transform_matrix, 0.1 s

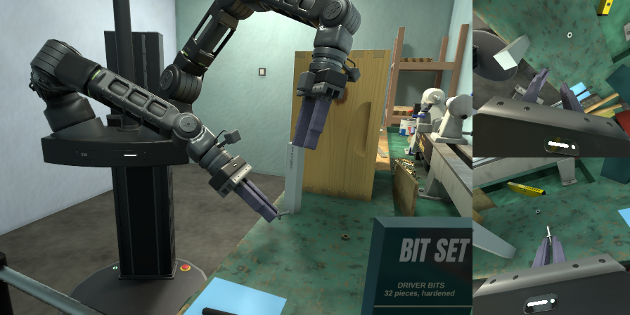R 464 447 45, 27 72 -64, 92 -38 -3, 9. L 453 513 203, 18 -26 -95, 97 23 12, 44. Camera 1087 350 335, -97 3 -25, 3 100 2
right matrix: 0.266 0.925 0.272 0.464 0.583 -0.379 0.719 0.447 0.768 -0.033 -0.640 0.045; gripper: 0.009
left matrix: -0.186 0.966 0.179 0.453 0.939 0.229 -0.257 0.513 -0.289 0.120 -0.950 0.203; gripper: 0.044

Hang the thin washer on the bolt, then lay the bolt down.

right matrix: 0.408 0.859 0.310 0.464 0.651 -0.512 0.560 0.443 0.640 -0.026 -0.768 0.042; gripper: 0.000
